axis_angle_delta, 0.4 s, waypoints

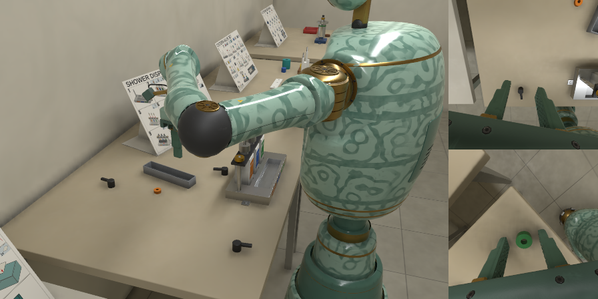R 358 -533 13, 1 1 -100, -96 27 -1, 46. L 350 338 270, 0 0 -100, 1 -100 0, 39. Base. Camera -217 1070 730, 47 -76 -45, -85 -52 0

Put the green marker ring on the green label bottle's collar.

right position: 0.0 0.0 0.0; rotation: -0.06 -0.02 -1.00 0.5; gripper: 1.0
left position: 0.0 0.0 0.0
base: 0.0 0.0 0.0
